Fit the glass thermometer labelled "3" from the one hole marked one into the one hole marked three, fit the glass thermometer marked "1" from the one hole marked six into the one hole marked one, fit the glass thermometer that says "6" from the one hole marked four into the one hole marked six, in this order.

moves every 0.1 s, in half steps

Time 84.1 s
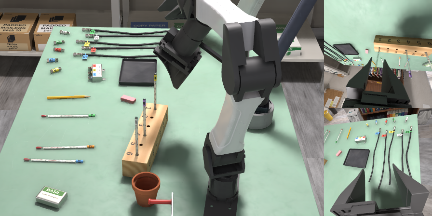C535 R502683645428564472473512596075 L509679532455587523454500411031

L448532518494506505500
L446534520494508505497
L446538522
L450536520496504502496
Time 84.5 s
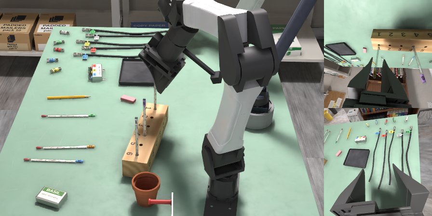C535 R502683645428564472473512596075 L499685536454586521451495413024

L461528517
L473520514498502500489
L485516511
L491512507502502500493
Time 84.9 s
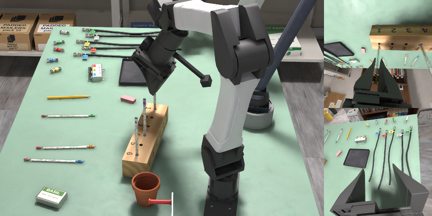C535 R502683645428564472473512596075 L494688538454586521451494413007

hold
L498504500500500500497
hold
hold
L498484500498500500504
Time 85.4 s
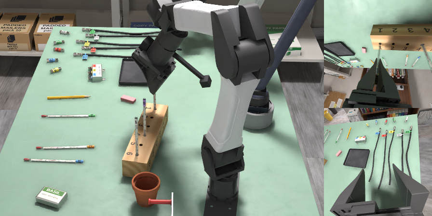C535 R502683645428564472473512596075 L494688538454586522450495413006

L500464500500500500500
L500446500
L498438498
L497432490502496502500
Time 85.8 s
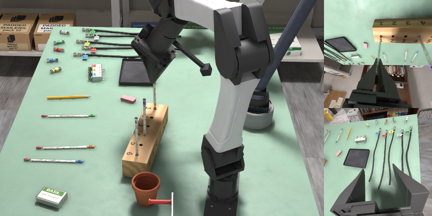C535 R502683645428564472473512596075 L494679538454586522451495413006

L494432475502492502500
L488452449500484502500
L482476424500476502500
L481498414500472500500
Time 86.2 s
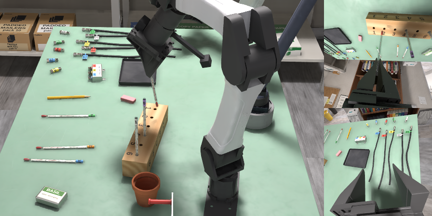C535 R502683645428564472473512596075 L492671528450585517460495408006

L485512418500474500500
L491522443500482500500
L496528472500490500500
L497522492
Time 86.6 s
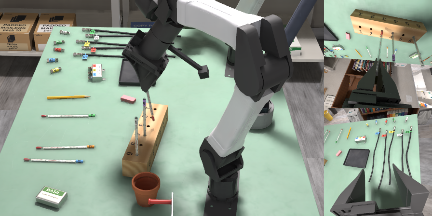C535 R502683645428564472473512596075 L490675519449585512470495405006

hold
L500502500
L500500500
L498500500502498504500
L498498502503500518500
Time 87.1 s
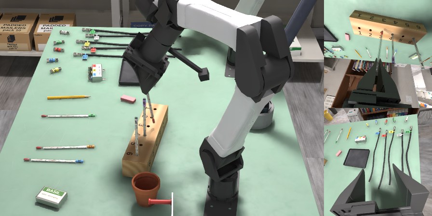C535 R502683645428564472473512596075 L490676519449585512470495405006

L498496502506500531500
L498496502506500527500
hold
hold
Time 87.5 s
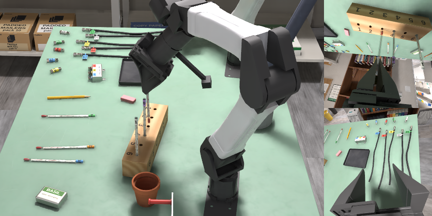C535 R502683645428564472473512596075 L490676519438577514470493405006

L500506500502498504500
L500514500
L500518500
L498520502
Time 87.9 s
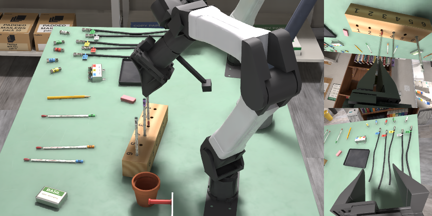C535 R502683645428564472473512596075 L490678519437576514471493405006

L500520502
L500518500
hold
hold
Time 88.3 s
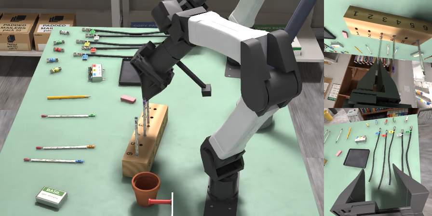C535 R502683645428564472473512596075 L490681519436576514471494405006

hold
L500512498
L500524498
L500532500
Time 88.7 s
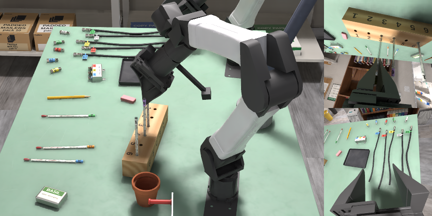C535 R502683645428564472473512596075 L490684519436576515471494405006

L500532500
L500526500
L500518500
L500512498
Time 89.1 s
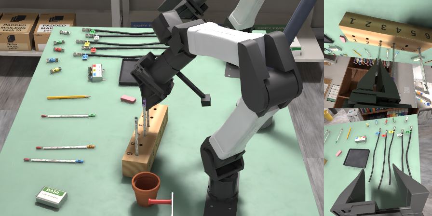C535 R502683645428564472473512596075 L490688519436576514471494405006

L500508498500500502512
L500504500
L500502500
hold
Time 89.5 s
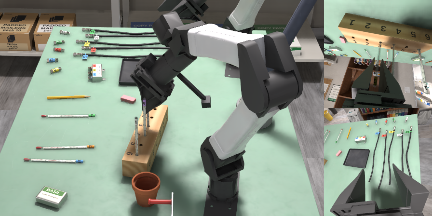C535 R502683645428564472473512596075 L491689519436575515470493405018

hold
hold
hold
L516480495
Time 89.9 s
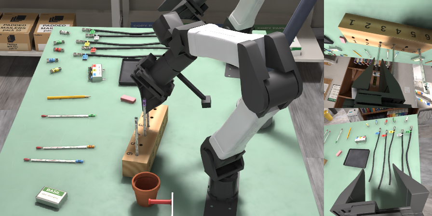C535 R502683645428564472473512596075 L491689519436575515470493405018

L537462487500500500503
L549448466500502498500
L545448443498504494505
L521464415495508488500
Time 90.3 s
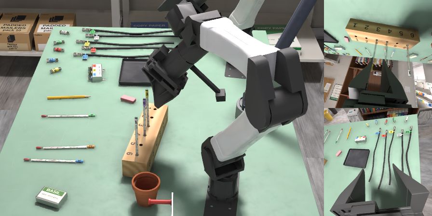C535 R502683645428564472473512596075 L499680512438577516468494405026

L498486396494510479504
L487498391492512477500
L486502401494514479500
L490502421495512484500
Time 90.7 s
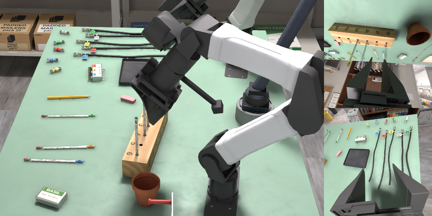C535 R502683645428564472473512596075 L496679493450585515462494408030

L495500443499510488500
L497500468
L499500486500504496503
hold
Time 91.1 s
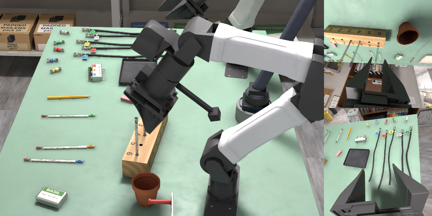C535 R502683645428564472473512596075 L495679487454587517459495409033

hold
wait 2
L488516505
L473532510498502500495
L463542515
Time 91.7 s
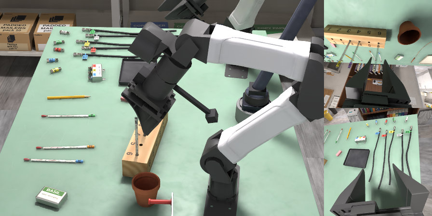C535 R502683645428564472473512596075 L493682488454587517458495409028

L461542517498502500496
L465534515
L473522512500500500490
L483516509
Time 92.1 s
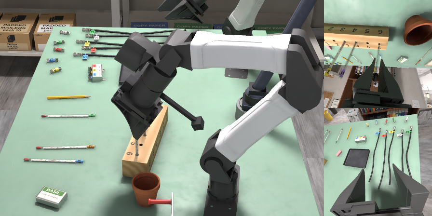C535 R502683645428564472473512596075 L487688491454587517457495410014

L490512505500498500492
hold
L496504502500498500497
hold
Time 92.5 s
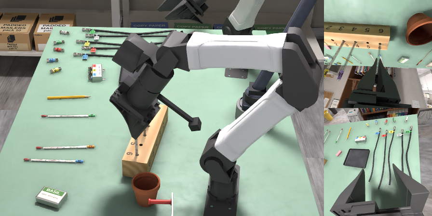C535 R502683645428564472473512596075 L486689491455588516457495410006

hold
L498480498500498500504
L498456498
L500436498500500502500
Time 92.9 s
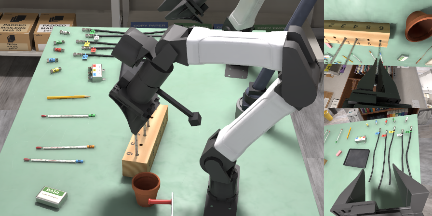C535 R502683645428564472473512596075 L486684491455588516457495410006

L504430502
L519432518500502502500
L535438537502502502500
L553458565502504502500
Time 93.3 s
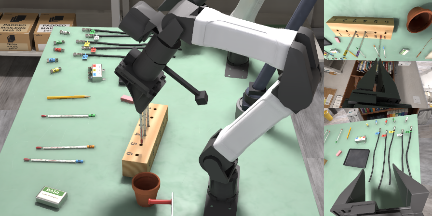C535 R502683645428564472473512596075 L490672496453587518456495410006

L561478589500506502500
L553492609500508502500
L537498617500508504500
L516500622500506502500
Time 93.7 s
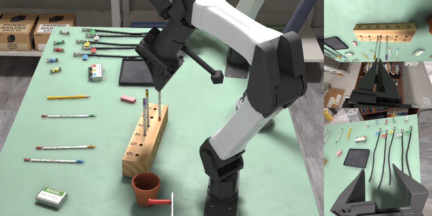C535 R502683645428564472473512596075 L498670516453586521450494413006

L496502620500506502500
L481506611500506502500
L474514596502506502500
L479526564
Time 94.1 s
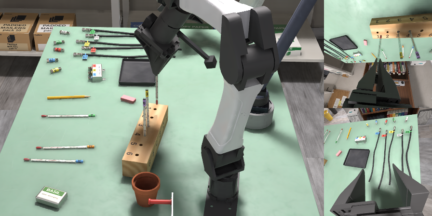C535 R502683645428564472473512596075 L495672535454586523447494415006

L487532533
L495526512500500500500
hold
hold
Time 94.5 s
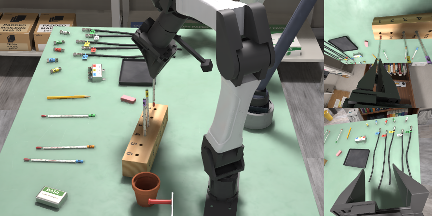C535 R502683645428564472473512596075 L495676537454586523447494416006

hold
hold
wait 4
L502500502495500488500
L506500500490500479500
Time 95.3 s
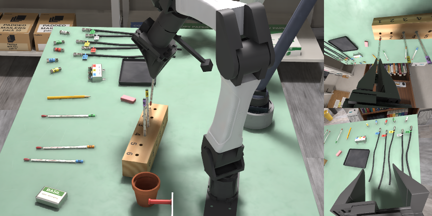C535 R502683645428564472473512596075 L495676537456587522447494416006

L506498500491500481500
hold
L502500500
hold
hold
